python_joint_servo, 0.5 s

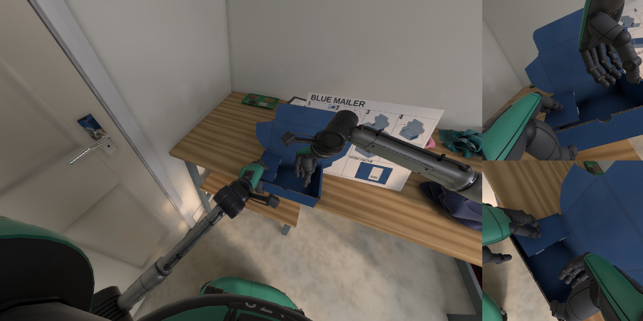R joints 72 43 -75 107 60 -83 50, 461 -104 902, -33 -9 -94, 92 20 -34, 38, tips 15 21 125, 21 74 125, 4 75 125, -12 72 121, -28 74 109. L joints 0 15 -32 118 -14 -47 45, 465 15 847, 37 -33 -87, -92 0 -39, 75, tips 15 -13 124, 19 -100 126, 4 -107 127, -12 -107 122, -21 -38 54. Torso joints 276. Base. Head 12 42. Camera 120 17 1330, 66 15 -74, 21 -98 -2
right.servo_j([1.254, 0.747, -1.316, 1.873, 1.046, -1.444, 0.865])
right.gripper.move(0.038)
right.move_thumb(0.015, 0.021, 0.125)
right.move_index(0.021, 0.074, 0.125)
right.move_middle(0.004, 0.075, 0.125)
right.move_ring(-0.012, 0.072, 0.121)
right.move_little(-0.028, 0.074, 0.109)
left.servo_j([0.003, 0.253, -0.555, 2.067, -0.238, -0.827, 0.793])
left.gripper.move(0.075)
left.move_thumb(0.015, -0.013, 0.124)
left.move_index(0.019, -0.100, 0.126)
left.move_middle(0.004, -0.107, 0.127)
left.move_ring(-0.012, -0.107, 0.122)
left.move_little(-0.021, -0.038, 0.054)
torso.move(0.276)
base.move(0.000, 0.000, 0.000)
head.move(0.210, 0.741)

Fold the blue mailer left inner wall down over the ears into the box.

right.servo_j([1.266, 0.763, -1.308, 1.928, 0.972, -1.270, 0.627])
right.gripper.move(0.030)
right.move_thumb(0.015, 0.026, 0.125)
right.move_index(0.021, 0.069, 0.125)
right.move_middle(0.004, 0.070, 0.125)
right.move_ring(-0.012, 0.071, 0.121)
right.move_little(-0.028, 0.072, 0.109)
left.servo_j([0.008, 0.254, -0.555, 2.057, -0.224, -0.833, 0.791])
left.move_thumb(0.015, -0.014, 0.124)
left.move_index(0.019, -0.102, 0.126)
left.move_middle(0.002, -0.109, 0.122)
left.move_ring(-0.014, -0.103, 0.122)
